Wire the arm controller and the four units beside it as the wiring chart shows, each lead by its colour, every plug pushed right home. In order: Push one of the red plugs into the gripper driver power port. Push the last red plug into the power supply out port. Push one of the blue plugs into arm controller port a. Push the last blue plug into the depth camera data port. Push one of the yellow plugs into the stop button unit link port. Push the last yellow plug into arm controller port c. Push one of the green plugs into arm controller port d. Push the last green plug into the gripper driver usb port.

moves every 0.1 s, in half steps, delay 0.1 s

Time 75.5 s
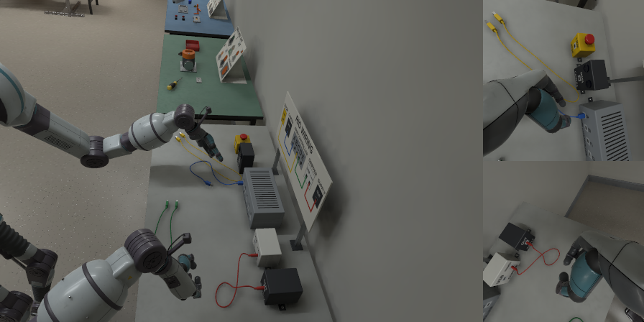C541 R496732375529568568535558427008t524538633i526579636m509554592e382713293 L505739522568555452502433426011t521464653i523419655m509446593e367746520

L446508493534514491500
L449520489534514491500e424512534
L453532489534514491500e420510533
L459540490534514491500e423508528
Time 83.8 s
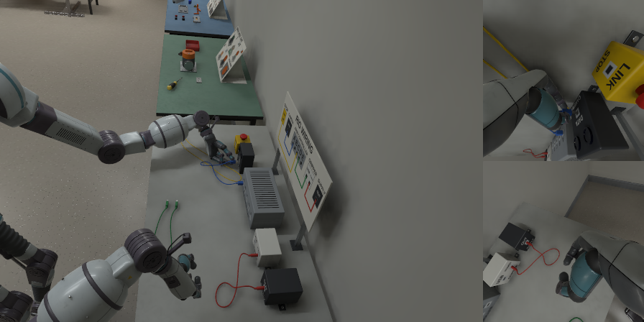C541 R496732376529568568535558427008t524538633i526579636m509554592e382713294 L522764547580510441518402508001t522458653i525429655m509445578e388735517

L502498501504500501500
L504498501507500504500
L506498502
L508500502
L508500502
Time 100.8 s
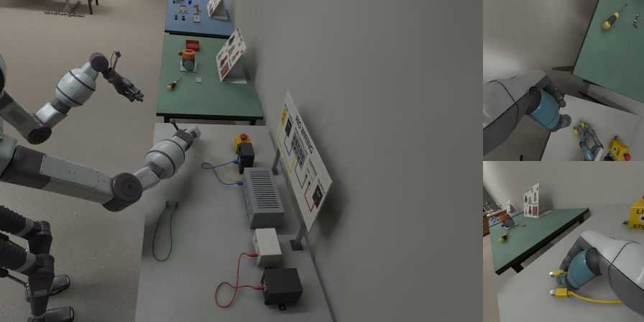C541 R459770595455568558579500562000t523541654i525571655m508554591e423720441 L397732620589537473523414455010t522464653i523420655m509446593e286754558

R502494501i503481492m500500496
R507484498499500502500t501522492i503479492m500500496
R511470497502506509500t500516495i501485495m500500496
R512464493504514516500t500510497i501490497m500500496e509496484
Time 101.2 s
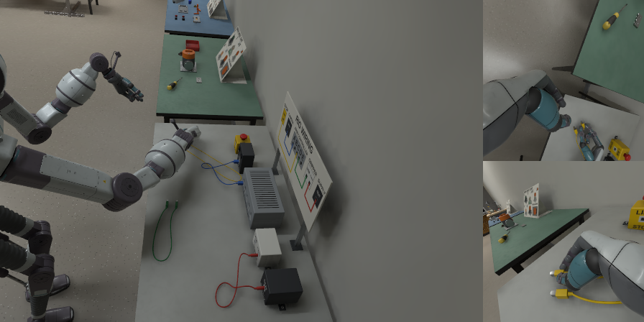C541 R460768595454567558579501561000t523543653i525571655m509553587e424720440 L397732620589537473523414455010t522464653i523420655m509446593e286754558

R513464491506522523500m500500496e504504478
R515464490507526525500t501512497i502487496m500500496
R515464490509526527500t501514496i502485495m500500497
R516466488508526529500t502517495i503483494m500501497
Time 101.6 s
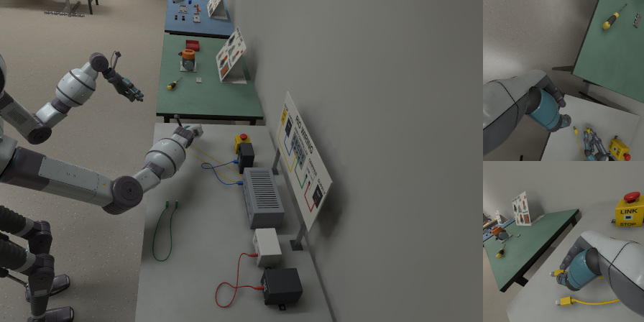C541 R463758593454555570588515546000t522542653i524571655m509554581e424722436 L397732620589537473523414455010t522464653i523420655m509446593e286754558

R516466488508526529500t502519494i503482493
R517468486509526527500t502521493i503480492m500502498
R519468485507526527500t503522493i504479492
R521470485507526527500
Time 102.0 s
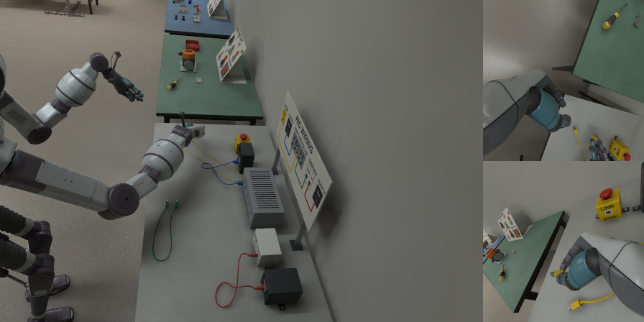C541 R467751591458542580590529531000t522542653i524571655m509555579e420727433 L397732620589537473523414455010t522464653i523420655m509446593e286754558

R523470486509526527500
R523476484508526529500e485516494
R524476482508524529500
R526478482507526527500
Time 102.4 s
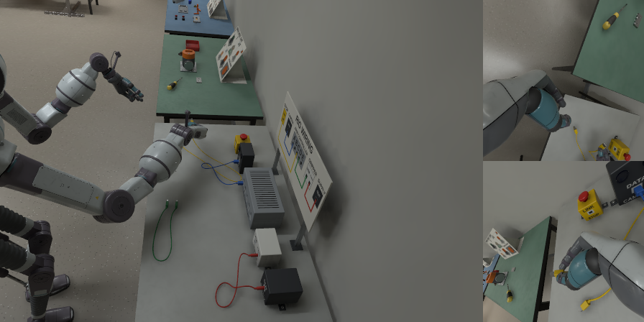C541 R472744588467529590587547516000t523543653i526571655m509556578e417730431 L397732620589537473523414455010t522464653i523420655m509446593e286754558

R528486481507526527500
R530486482509526527500
R532494482509526527500
R534498483507526527500
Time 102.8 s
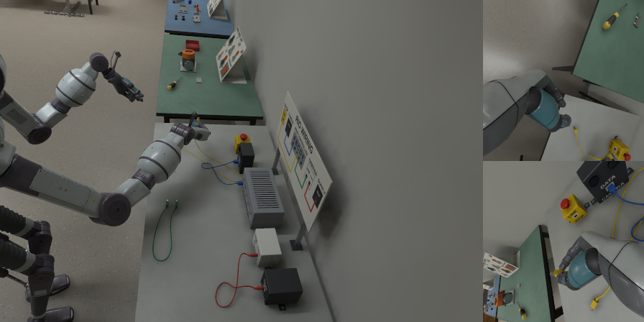C541 R480741583483517597575566502000t523543653i526571655m509556578e412735432 L397732620589537473523414455010t522464653i523420655m509446593e286754558

R534502483507526527500
R534506485508526529500
R533512487508526529500e485510516
R534514489507526527500t504521492
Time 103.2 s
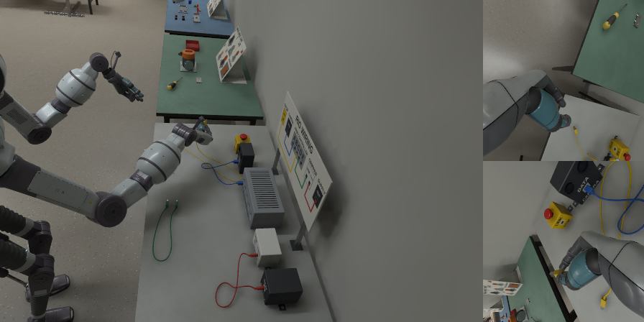C541 R488741580497510599561579494000t523543653i526571655m509556578e409737435 L397732620589537473523414455010t522464653i523420655m509446593e286754558

R534520491507526527500
R532520490507528527500
R531522492506528529500
R531522494506526529500
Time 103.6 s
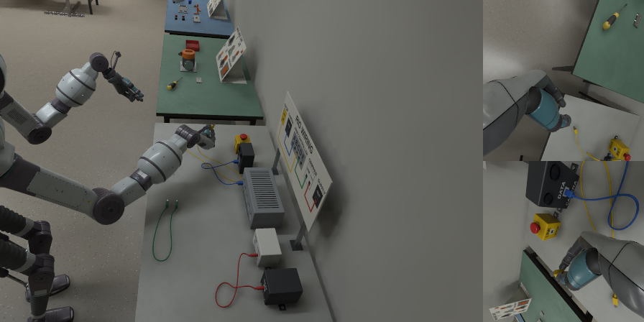C541 R495745578515505599542590489000t523543653i526571655m509556578e405739441 L397732620589537473523414455010t522464653i523420655m509446593e286754558

R530524498507526527500
R530526498507528527500
R527526499508528529500e493492533
R527526501506526529500e508484523
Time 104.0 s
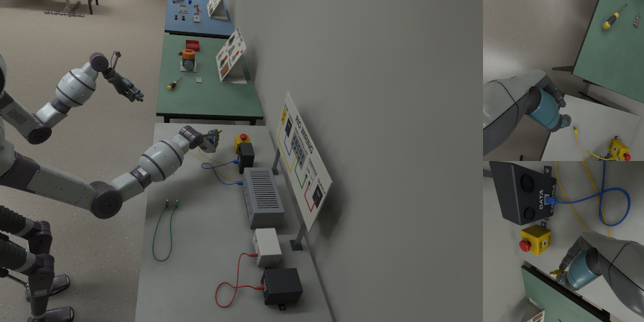C541 R503750577533505594519597488000t523543653i526571655m509556578e402738448 L397732620589537473523414455010t522464653i523420655m509446593e286754558

R526528503507526527500e516478517
R528528504507526527500e521474514
R528526504506526529500e522472519
R527528501506526529500t505521493e504478537
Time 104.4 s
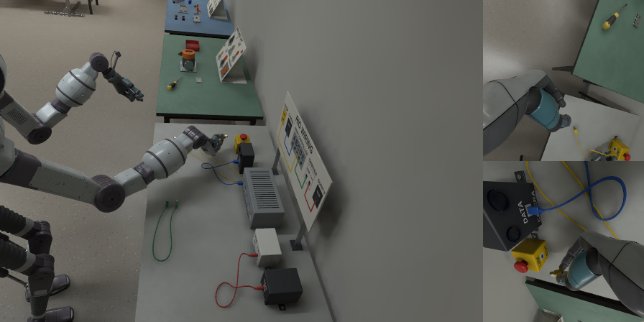C541 R510757577551509585493600494000t523543653i526571655m509556578e406733452 L397732620589537473523414455010t522464653i523420655m509446593e286755558

R522522504505522524500e483484553
R515518506503516518500e475486557
R509512505501512511500e480490540
R504504501501506504500e490494520
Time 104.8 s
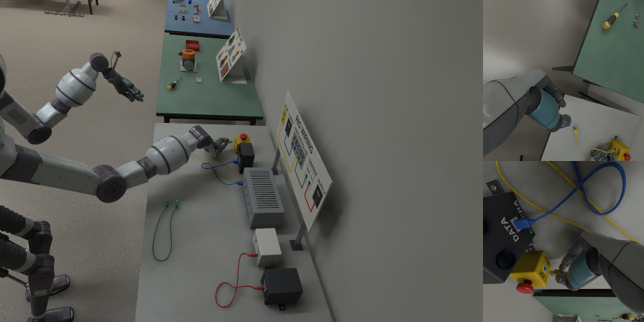C541 R514762578560514579479598499000t525543653i526571655m509556578e402730462 L397732620589537473523414455010t522464653i523420655m509446593e286754558

R502500499t502519494i501481493
R502500499499502502500t501512497i500488496
Rt500510498i500490497
hold
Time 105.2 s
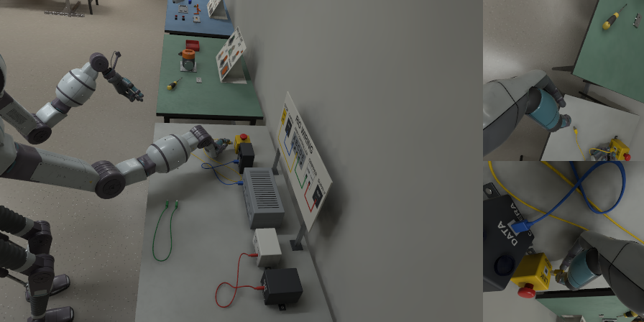C541 R515762577561514578478598499001t525542654i524571655m509556578e402729463 L397732620589537473523414455010t522464653i523420655m509446593e286754558

Rt501510497
hold
R500500500501500498500
R502504501496498493500
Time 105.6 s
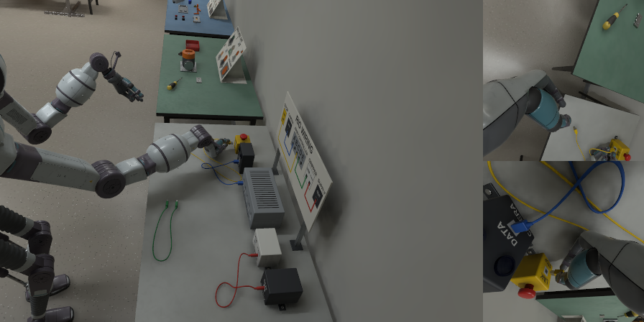C541 R515762578561514578478598499001t525542654i524572656m509556578e402729463 L397732620589537473523414455010t522464653i523420655m509446593e286754558

R504510499492498485500
R509510498490500483500
R509512498490500485500t500511496i502489496
R506506500495500490500t500510497i502490497
